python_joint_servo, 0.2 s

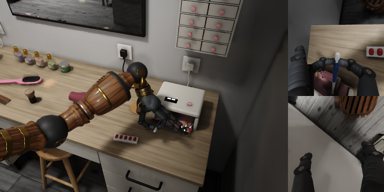R joints -13 0 126 0 -114 -90, 348 -236 726, 0 0 -100, 0 100 0, 126, tips 0 -75 145, 23 74 147, 0 74 147, -23 74 147. L joints 40 31 61 57 -103 -51, 643 404 851, 12 -51 -85, -69 57 -44, 5, tips 0 14 129, 23 -87 141, 0 -9 131, -23 -87 141. Torso joints 696. Camera 380 -65 1492, 30 69 -66, 91 -41 0
right.servo_j([-0.221, -0.002, 2.203, -0.002, -1.981, -1.572])
right.gripper.move(0.126)
right.move_thumb(0.000, -0.075, 0.145)
right.move_index(0.023, 0.074, 0.147)
right.move_middle(0.000, 0.074, 0.147)
right.move_ring(-0.023, 0.074, 0.147)
left.servo_j([0.699, 0.548, 1.064, 0.997, -1.798, -0.892])
left.gripper.move(0.005)
left.move_thumb(0.000, 0.014, 0.129)
left.move_index(0.023, -0.087, 0.141)
left.move_middle(0.000, -0.009, 0.131)
left.move_ring(-0.023, -0.087, 0.141)
torso.move(0.696)

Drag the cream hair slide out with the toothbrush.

right.servo_j([-0.220, -0.001, 2.201, -0.001, -1.982, -1.572])
left.servo_j([0.775, 0.530, 0.907, 0.983, -1.825, -0.965])
left.gripper.move(0.000)
left.move_thumb(0.000, -0.001, 0.117)
left.move_index(0.023, -0.089, 0.140)
left.move_middle(0.000, 0.012, 0.118)
left.move_ring(-0.023, -0.089, 0.140)
